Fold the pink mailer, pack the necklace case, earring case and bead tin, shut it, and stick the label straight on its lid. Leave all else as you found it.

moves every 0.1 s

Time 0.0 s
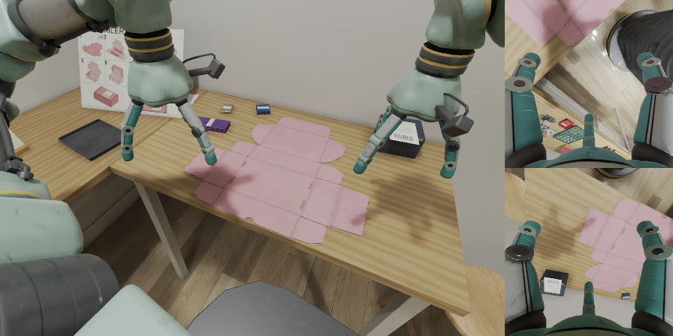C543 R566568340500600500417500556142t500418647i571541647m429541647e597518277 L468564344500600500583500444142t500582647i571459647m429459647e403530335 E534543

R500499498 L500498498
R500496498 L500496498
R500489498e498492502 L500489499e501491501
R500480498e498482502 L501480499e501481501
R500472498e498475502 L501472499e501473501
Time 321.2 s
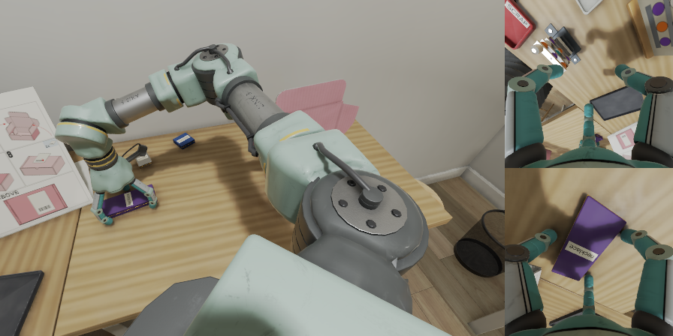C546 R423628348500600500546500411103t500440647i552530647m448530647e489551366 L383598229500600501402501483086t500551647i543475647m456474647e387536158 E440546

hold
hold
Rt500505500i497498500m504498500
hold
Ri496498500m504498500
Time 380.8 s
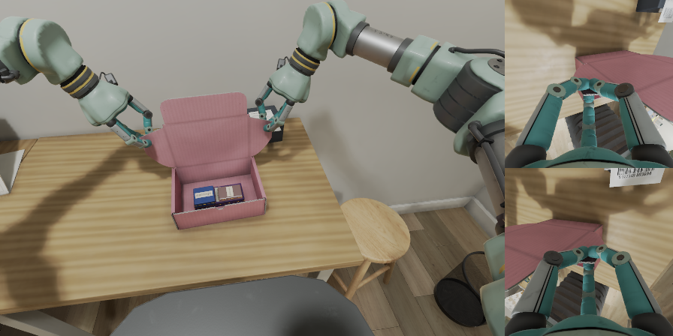C546 R511589380457590493586538466000t500492645i506502645m491505646e584543332 L441589365543590511566461565000t500507645i506497645m492495646e385540295 E492546

Ri483492489
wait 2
R501498493498510501500 L502499494498489499500e497499497
R501499488496521501500 L504499489496478497500
R501499484494530502500 L506499485495469496500
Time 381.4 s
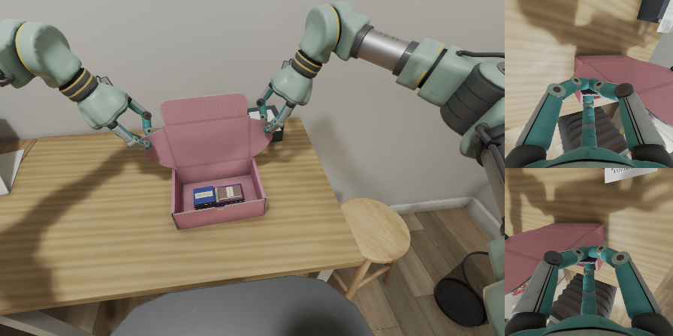C546 R512589378456590497580538453000t500493645i506502646m492505646e587544330 L441589363542589515554462575000t500507645i506497645m492494646e383540293 E492546

R500499483493532502500 L508498484494467495500i483507490m517513488
R498498484491532503500i482493489 L509498485493468494500i483507489
R495499485490531504500i482494489m518486487 L510499487492468493500i482506489
R493500486488531505500 L512500489492469491500
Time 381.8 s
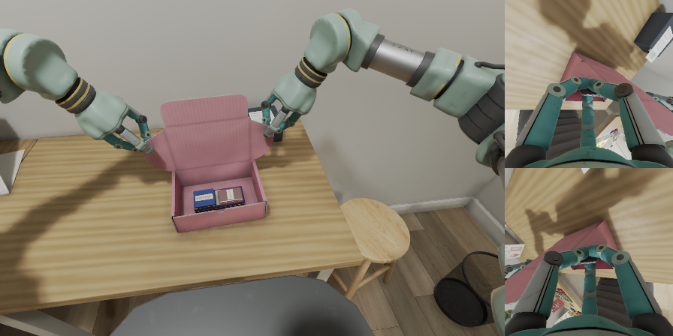C546 R512589374454588504558534426000t500493645i507502646m494507646e594547328 L443589359541589523524466591000t500506645i507498646m493493646e378541288 E492546

R491500486487530505500m516485487 L514500490491469490500m515515488
R490500486487530506500 L515500491490470489500
R490500486486530506500i482492488 L514500492490470489500i482509488
R489501488485529506500 L514501494489470489500
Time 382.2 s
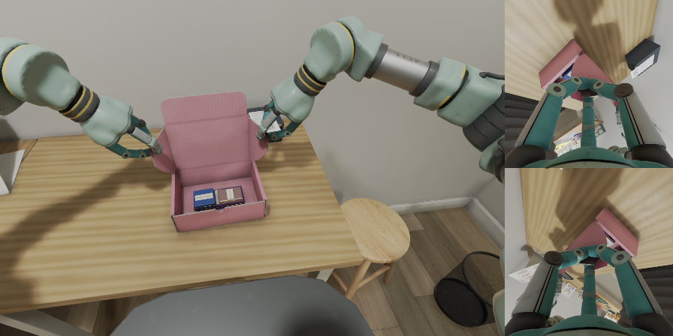C546 R509589370450586509525524406000t500493645i507501646m492506646e597550327 L447589357542586528485476596000t500507645i507498646m492494646e376543287 E492546

R488501489484529506500m518486486 L515501495488470488500
R487502490484528506500 L516502496487471487500
R487503490484528506500 L517503496487472487500
R487504489483526506500 L516504495487473488500m518515486
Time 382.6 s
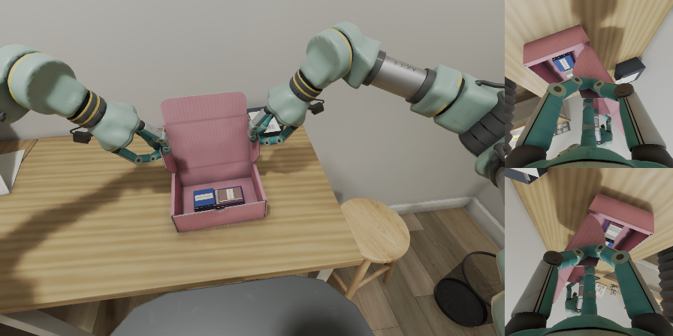C546 R506589367448585511490507401001t500492645i507500645m491507647e597553327 L451589356543585532450493586001t500507646i507499645m490493647e376546287 E492546

R488505488484524505500 L516505494487475489500m519512486
R492508485485518504500m521487485 L513507490489482490500m520512486e502508503
R496511482489511503500m521487485 L511511486491489492500e499509499
R499515480495504504500 L508515483497496495500
